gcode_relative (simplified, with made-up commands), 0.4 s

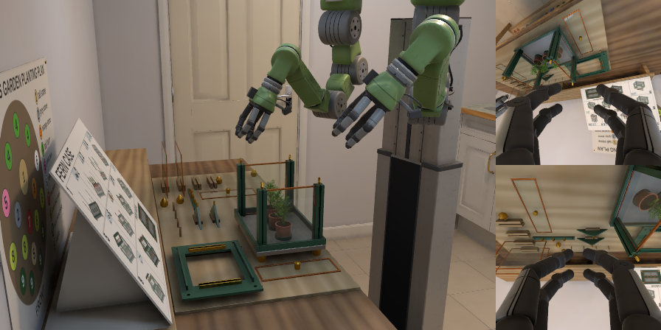R 491 -109 242, 48 -12 -87, 24 97 0, 13, tips 18 -14 146, 18 15 147, -18 15 147, -18 -15 146. L 500 352 334, 50 -41 -76, 64 77 0, 52, tips 18 34 147, 18 -33 146, -18 -33 146, -18 34 146. Base. Camera 1160 1140 550, -46 -85 -27, -88 48 -1

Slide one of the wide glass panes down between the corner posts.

T1 G91 G1 X13.3 Y-39.7 Z-6.8 A-1.5 B3.5 C8.3 S20.0
T1 M100 (thumb) 0.0 -3.6 0.4
T1 M100 (index) 0.0 3.1 0.0
T1 M100 (middle) 0.0 2.9 0.0
T1 M100 (ring) 0.0 -3.0 -0.5
T2 G91 G1 X0.0 Y0.8 Z-0.2 A0.0 B0.0 C0.0 S52.0
